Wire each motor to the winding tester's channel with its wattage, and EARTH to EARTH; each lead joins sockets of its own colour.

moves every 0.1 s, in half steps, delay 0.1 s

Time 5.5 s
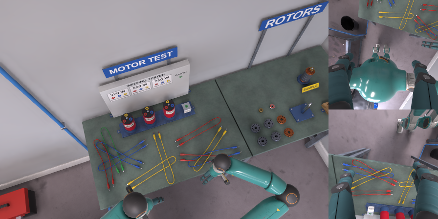C564 R547835318500600500414500450126t500425646i512574647m488574647e612790285 L467762268499600500586500551126t500575645i512426647m488426647e416740227

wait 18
L498502502
L494510508502498500500
L486522518
L472540532506496502500
L460558546510492504500
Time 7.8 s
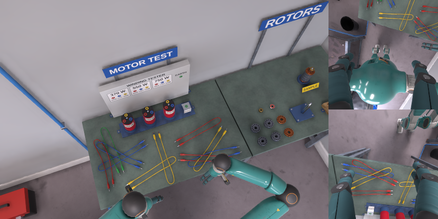C564 R547835318500600500414500450126t500425646i512574647m488574647e612790285 L466764270499600501586500552126t500575645i512426647m488426647e414741228

L453570556512490504500
L449576561514490502500
L447580561516490502500e454530504
L447580561518488504500
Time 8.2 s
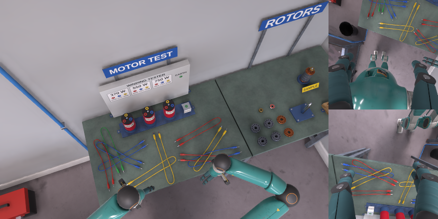C564 R547835318500600500414500450126t500425646i512574647m488574647e612790285 L456778282496600509582498557126t500575645i512426647m488426647e405747230

L447578561518486504500
L447580561518486502500
L445580561518488502500
L445580561518488502500
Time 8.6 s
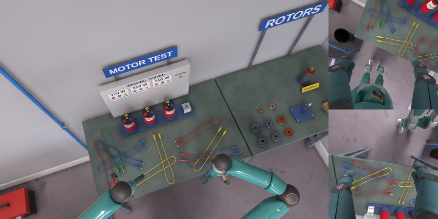C564 R547835318500600500414500450126t500425646i512574647m488574647e612790285 L444796296493597521576492564126t500575645i512426647m488426647e396754231

L447578563518488502500e474532506
L447578561518488502500
L447578561518488502500
L447580561518488500500
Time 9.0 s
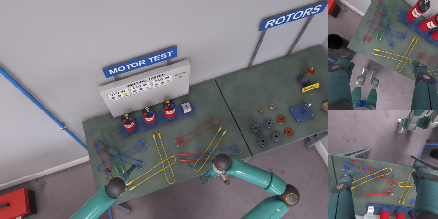C564 R547835318500600500414500450126t500425646i512574647m488574647e612790285 L432813310489594533571484569126t500575645i512426647m488426647e390762233

L449578559518490500500
L449572557516492500500
L457562550512494500500
L468550538508494500500
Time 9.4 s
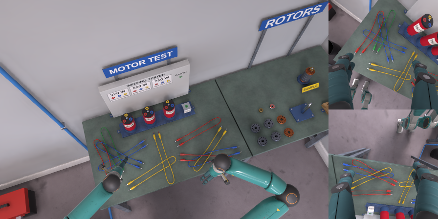C564 R547835318500600500414500450126t500425646i512574647m488574647e612790285 L420832324485589544565475572126t500575645i512426647m488426647e385774237

L478532526506496500500
L488520514504498500500
L494510508
hold
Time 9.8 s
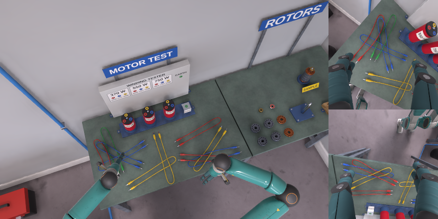C564 R547835318500600500414500450126t500425646i512574647m488574647e612790285 L416838329485587547563472572126t500575645i512426647m488426647e385777239

hold
L500500500
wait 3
R498502500498500502500
R496504500496502506500
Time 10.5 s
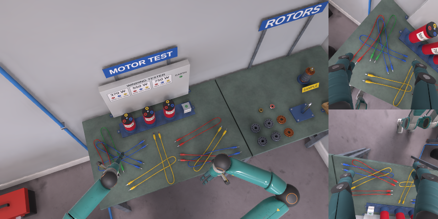C564 R547835318500600500414500450126t500425646i512574647m488574647e612790285 L415838330485587547563472572126t500575645i512426647m488426647e385778239

R494506500496504510500
R490506500494504514500
R486508500490506518500
R484510500490508522500
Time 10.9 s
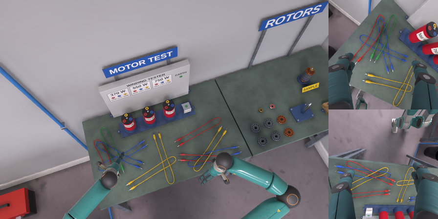C564 R544837318491600496413491452126t500425646i512574647m488574647e613791284 L415838330485587547563472572126t500575645i512426647m488426647e385778239

R480510502488508526500e510516490
R476508504488508530500e510518490
R472506508488510534500e512520488
R468504512488510538500e512522488
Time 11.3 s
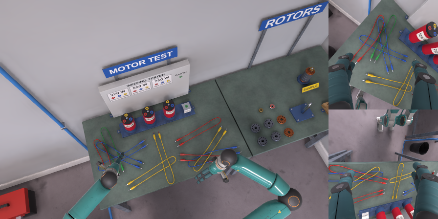C564 R539839318471595488414469459126t500425646i512574647m488574647e615794281 L415838330485587547563472572126t500575645i512426647m488426647e385778239

R464498514490510540500e510524490
R460494516492508544500e510526492 Le506492500
R454488520494506546500e508528496
R448482521498502548500e504528502
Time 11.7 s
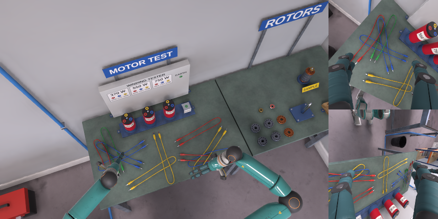C564 R530838321442580484426441468126t500425646i512574647m488574647e617799279 L415838330484587547563472572126t500575645i512426647m488426647e385777239

R444476521503498550500e500526506
R438468521509496550500e498526510
R436460519513494550500e494530518
R434456517518492548500e490528524
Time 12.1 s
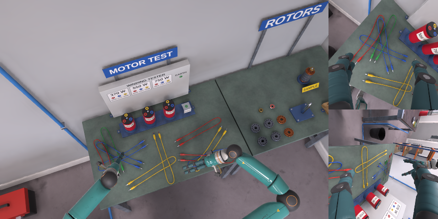C564 R515830327415551485457418462126t500425646i512574647m488574647e617806282 L415838330484587547563472572126t500575645i512426647m488426647e385777239

R436454519522494546500e486516526
R438452521524498542500e484514528
R442450525524502540500e484514528
R444452529526506538500e482512530
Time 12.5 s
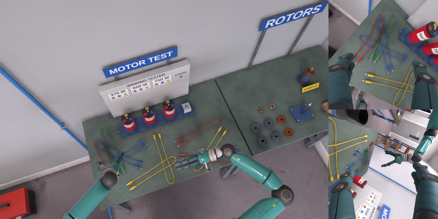C564 R502820331404526488483416449126t500425646i512574647m488574647e614808287 L415838330484587547563472572126t500575645i512426647m488426647e385777239

R450458537526512534500e482512530
R454462542524516528500e480508530
R458470546524520522500e478500530
R461478552524524518500e480500528
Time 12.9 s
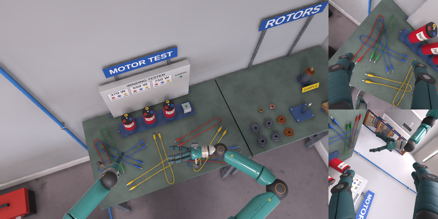C564 R491811339400504500497424435126t500425646i512574647m488574647e609810294 L415838330484587547563472572126t500575645i512426647m488426647e385776239

R465484556524526512500e480498528
R471494558522528504500e478492526
R475502558522530496500e482490522
R479512558520530488500e480488522
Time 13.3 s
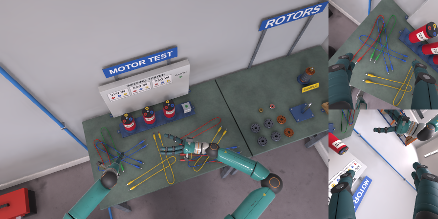C564 R484808352402496519488436424126t500425646i512574647m488574647e604809300 L415839330484587547563472572126t500575645i512426647m488426647e385777239

R485520558518530482500e480484520
R491530556518530476500
R497538550516526470500
R506544544514524466500e482480514
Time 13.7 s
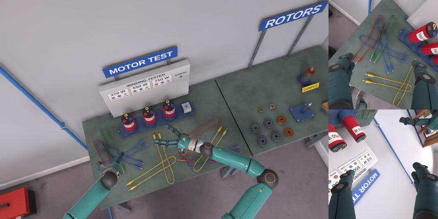C564 R481815366410508542460453422126t500425646i512574647m488574647e599805305 L415838330484587547563472572126t500575645i512426647m488426647e385777239

R512546540512522462500e484482512
R518552532508516456500e488478508
R524548526506512454500e490478506
R528552518504510454500e492478504
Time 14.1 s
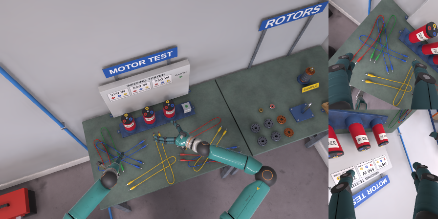C564 R484824373420527554440472425126t500425646i512574647m488574647e597802307 L415839330484587547563472572126t500575645i512426647m488426647e385777239

R530544510502508456500e494476502
R534538504500506458500e492478502
R536530502498504460500e494478500
R538524498496504462500e498482498
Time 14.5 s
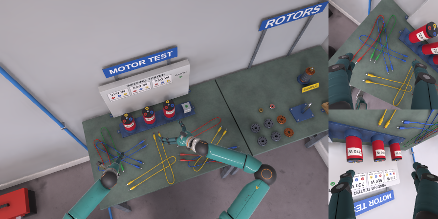C564 R491834376436550558431494428126t500425646i512574647m488574647e595797307 L415838330484587547563472572126t500575645i512426647m488426647e385777239

R538518494496504466500e496482498
R538512492496502468500e498480496
R536508490494502472500e498482496
R536504488492502474500e500488496
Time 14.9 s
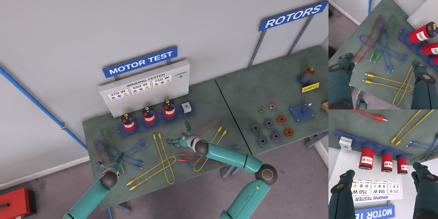C564 R500838374452566558430510430126t500425646i512574647m488574647e594793306 L415838330484587547563472572126t500575645i512426647m488426647e385777239

R536502488494502474500e500488496
R536502486494502476500e500488496
R532500484494502478500e500490496
R532502484492502480500e500490496
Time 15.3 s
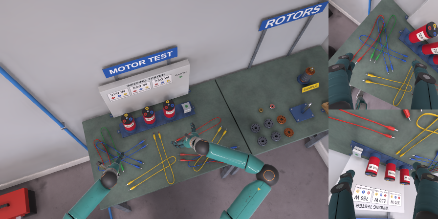C564 R508838371466576555431520430126t500425646i512574647m488574647e595790305 L415838330484587547563472572126t500575645i512426647m488426647e385777239

R528500486492500482500
R526498486494500486500
R524500486494500486500
R520498486494500488500
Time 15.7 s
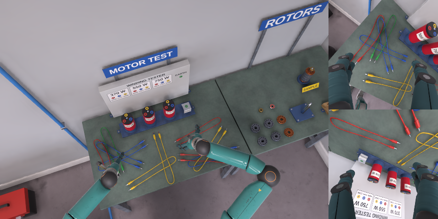C564 R515839368476582551434525429126t500425646i512574647m488574647e595788304 L415838330484587547563472572126t500575645i512426647m488426647e385777239

R516498488494500490500
R514500490496500492500
R512500492496500494500
R510498494498500494500
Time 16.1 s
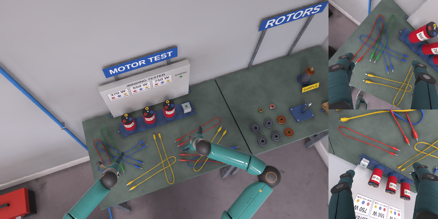C564 R518839366482586548436527428126t500425646i512574647m488574647e596788304 L415838330484587547563472572126t500575645i512426647m488426647e385777239

hold
hold
R500502500
hold
hold
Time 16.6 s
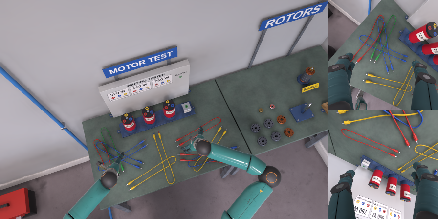C564 R519839365484586548436528428126t500425646i512574647m488574647e596788303 L415838330484587547563472572126t500575645i512426647m488426647e385777239

hold
R488502490498500500500t500508500i500492500m500492500 L492500486500498500500t500492500i500509500m500509500
R472506480t500512500i500488500m500488500 L482500468500498498500t500488500i500512500m500512500
R448510463496502502500t500511500i500489500m500489500 L467500444498496494500t500489500i500511500m500511500
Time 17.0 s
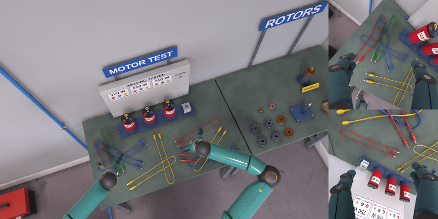C564 R518839364484587547436527428122t500430646i512569647m488569647e595788304 L414839328484587547563472573122t500570646i512432647m488432647e384777238

R429514447494504502500t500508499i500490499m500490499 L455500422494494490500t500491500i500511500m500511500
R413518435492506502500t500507500i500489500m500489500 L445500403492490486500t500493500i500511500m500511500
R403520431490506504500t500506500i500489500m500489500 L439502393490490484500t500494500i500511500m500511500e447502397
R401522431490506504500t500506500i500488500m500488500e415510555 L437502389488488484500t500494500i500511500m500511500e455502392
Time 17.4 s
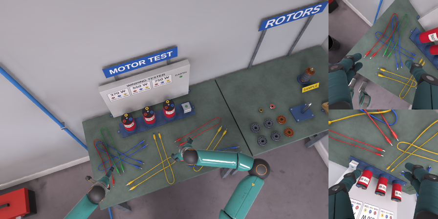C564 R501842352484589543434522429096t500441646i512554647m488554647e587790312 L404839310489590543556470577096t500558646i512446647m488446647e374776223

R401520429490506504500t500507499i500489496m500489496 L439500389488488484500t500494499i500511496m500511496e463506390
R401520429490508504500t500508500i500489492m500489492 L439500391488488484500t500493499i500511492m500511492e471510388
R401522429488508504500t500508500i500487485m500487485 L437502391486488484500t500492500i500513486m500513486
R401522429488508504500t500509497i500488488m500488488 L437502391486486484500t500491497i500512488m500512488
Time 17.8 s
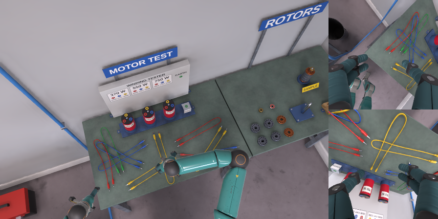C564 R477848334483592536429514431068t500451646i512537639m488537639e560793325 L389839282498594533544471585069t500549645i512463639m488463639e365779192

R401520429488508504500t500509493i500489492m500489492 L439500391486486484500t500490494i500511492m500511492
R403522429488508504500t500509490i500490497m500490497 L439502391486488486500t500491490i500510497m500510497
R401522429488508504500t500512487i500494499m500494499e386514503 L439502391486488488500t500488487i500506499m500506499
R401522431488508504500t500511491i500495500m500495500e386512493 L441500393488488488500t500490490i500506499m500506499
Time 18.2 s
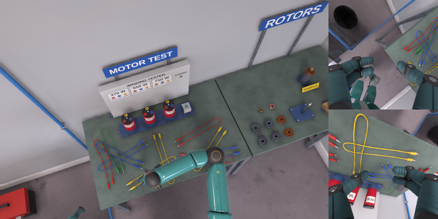C564 R455853318483594529424506435043t500464635i512524631m488524631e535797328 L376839258506597525532475591043t500536635i512475631m488475631e365784169

R401520429488506504500t500508494i500495500m500495500 L443500399490490490500t500492494i500506499m500506499
R401520429488506504500t500506498 L453502416490492492500t500494498
R399520429488508504500t500505500 L463500432492494494500t500495500
R401522431490508504500t500508500 L472500454t500494500i500501500m500501500
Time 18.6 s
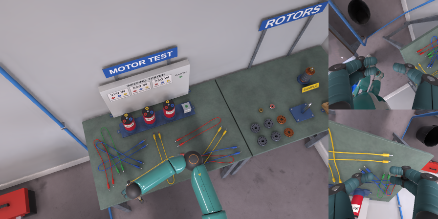C564 R436857304482596522421499439030t500473629i512520631m488520631e516800325 L367839241511597520525478594030t500527629i512481630m488481630e369787156

R401522429490506504500t500506499i500498499m500498499e400516451 L482500472i500501500m500501500
R401522429490506504500t500502500i500499500m500499500e405514443 L492502486t500492497i500505498m500505498
R405524433492506502500t500502499i500497499m500497499e411516437 Lt500499500i500501500m500501500
R421538443492504502500t500507496i500493497m500493497 Lt500495498i500504498m500504498
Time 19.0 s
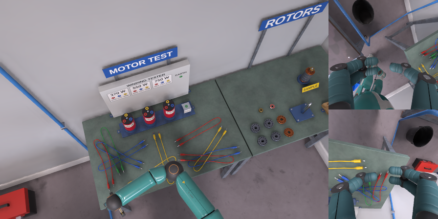C564 R414862288482597515418494444023t500479629i512519630m488519630e494804314 L364839235511598519524479595020t500520628i512483630m488483630e371788151

R442548459494504502500t500501500i500501500m500501500 Lt500501501i500497501m500497501
R470546480i500503501m500503501
R490536492
R498520498
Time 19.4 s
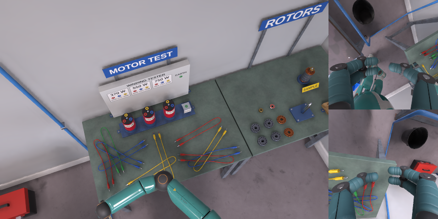C564 R404871280483598513416492446020t500481629i512518630m488518630e482810304 L364840235511598519524479595021t500520629i512482630m488482630e371788151

Lt500500501
hold
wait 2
B502498499
B505494497
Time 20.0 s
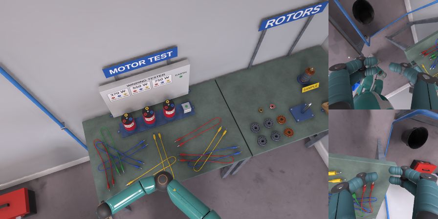C564 R404873280482598513416492446022t500480629i512519630m488519630e482812304 L364840235511598519524479595022t500520630i512481630m488481630e371788151

B509489495
B513485493
B517481492
B520477490
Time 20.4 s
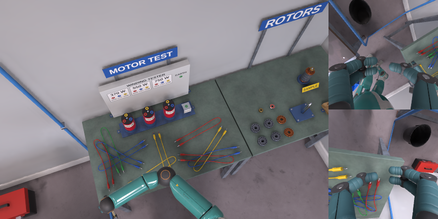C564 R407873288482598513416492447022t500480629i512519630m488519630e485812309 L366840244511598519526479594022t500520630i512481630m488481630e372788158

B523474488
B525471487
R500500502 B527468486
B529466485
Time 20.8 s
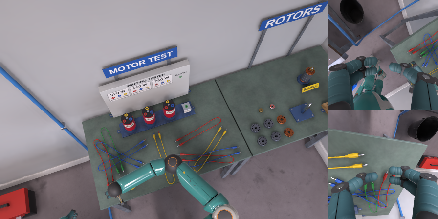C564 R415873306483598514414492450022t500480629i512519630m488519630e494812324 L373840264512598518529479593022t500520630i512481630m488481630e376788176

B531464484
B532463483
B532462482
B533462482
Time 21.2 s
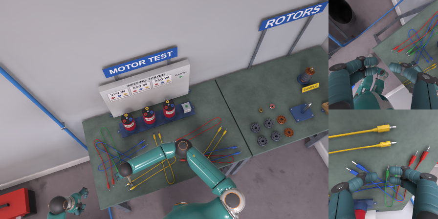C564 R427873330483598514411491455022t500480629i512519630m488519630e506812343 L383840290513598517534479592022t500520630i512481630m488481630e381788201

B533462483
B532462484
B531464484
B529466484
